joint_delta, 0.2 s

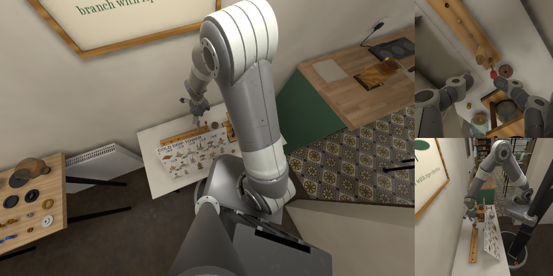R joints -51 34 -6 116 -4 35 37, 394 342 237, 0 -1 -100, 100 -7 0, 31, tips 0 -28 176, 30 119 162, 0 26 178, -30 122 160. Torso joints 893. Base. Head 17 69. Camera -7 174 996, 35 10 -93, 29 -96 0

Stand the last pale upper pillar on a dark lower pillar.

R491532507494517463518501t500501500i500506494m500500500r500504496 B500500500 E499500
